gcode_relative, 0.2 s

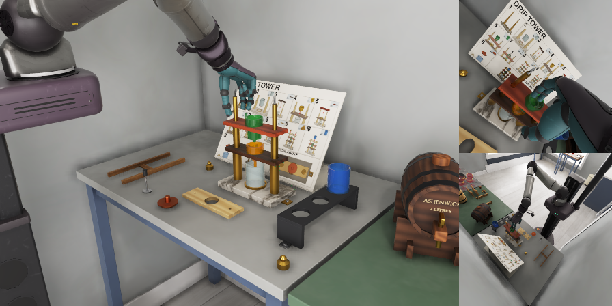R 503 -90 258, 3 -8 -100, 98 20 1, 58, tips 15 10 125, 24 83 126, 6 84 126, -10 40 63, -21 39 59. Base. Camera -166 -886 526, 58 73 -36, 77 -64 -4

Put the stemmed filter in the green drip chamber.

G91 G1 X-35.1 Y24.8 Z-14.9 A1.0 B-0.6 C5.9 S58.1
M100 (ring) 0.0 0.0 1.2
